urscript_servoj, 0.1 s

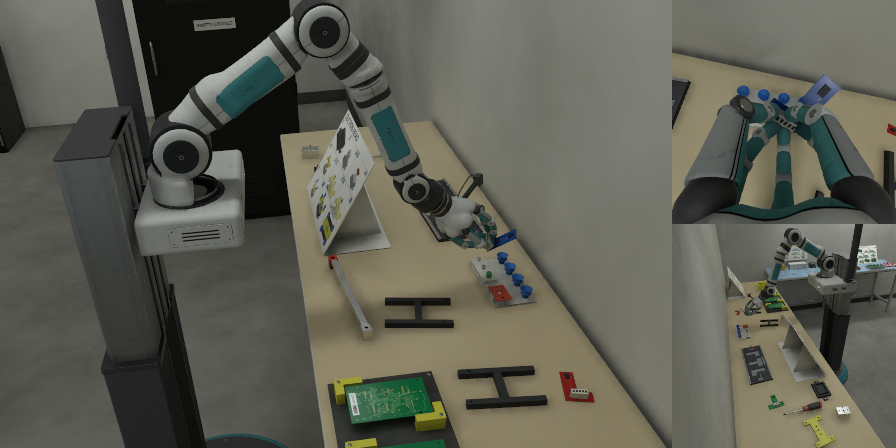R joints -6 49 109 0 -26 136, 724 67 160, 74 7 -67, -41 -74 -53, 22, tips 0 -22 146, 13 -4 146, 13 19 146, -7 9 146, -11 -3 146. Torso joints 871. Base. Camera 253 -1221 977, 8 86 -50, 99 -12 -5
servoj([-0.1005, 0.8547, 1.9063, 0.0079, -0.4595, 2.3709])
rq_move(220)
set_thumb([0.000, -0.022, 0.146])
set_index([0.013, -0.004, 0.146])
set_middle([0.013, 0.019, 0.146])
set_ring([-0.007, 0.009, 0.146])
set_little([-0.011, -0.003, 0.146])
set_torso([0.871])
set_base([0.000, 0.000, 0.0000])

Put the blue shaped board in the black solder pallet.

servoj([-0.1085, 0.8708, 1.9218, 0.0123, -0.5412, 2.3573])
rq_move(244)
set_thumb([0.000, -0.012, 0.141])
set_index([-0.002, 0.001, 0.137])
set_middle([0.005, 0.006, 0.139])
set_ring([0.000, 0.001, 0.139])
set_little([0.002, 0.000, 0.139])
set_base([0.000, 0.000, 0.0002])
